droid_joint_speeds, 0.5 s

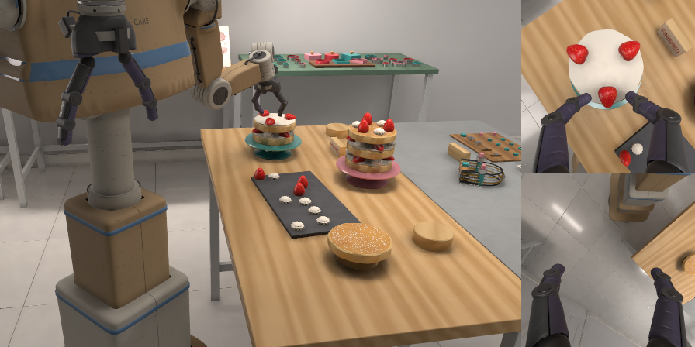R joints 128 32 -109 107 -84 31 71, 366 -249 1301, 0 0 -100, 0 100 0, 126, tips 0 -74 146, 0 74 147. L joints -9 11 83 102 40 -91 75, -47 701 1027, -11 38 -92, 96 28 0, 50, tips 0 34 146, 0 -33 146. Torso joints 732. Base. Camera 941 -661 1522, -55 73 -40, 79 61 3

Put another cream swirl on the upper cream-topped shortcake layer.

[0.00, 0.00, 0.00, -0.01, 0.00, 0.00, 0.00, 0.00, 0.000, 0.000, 0.000, 0.000, 0.000, 0.000, -0.42, -0.23, -0.75, 0.72, 0.02, -0.41, 0.64, 0.60, 0.000, 0.000, 0.000, 0.000, 0.000, 0.000, 0.000, 0.000, 0.000, 0.000]
